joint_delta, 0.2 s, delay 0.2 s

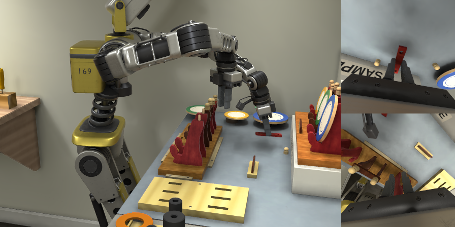R joints 112 28 -109 104 -72 78 32, 414 -83 206, -1 0 -100, 62 -78 -1, 20. L joints 90 4 -116 56 -89 61 54, 595 41 63, 26 3 -96, 1 100 3, 16. Torso joints 437. Base. Camera 296 -1525 640, -5 95 -31, 100 5 0

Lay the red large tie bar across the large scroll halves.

R452548477382468505343500 L546520534613527534388484 B500500500
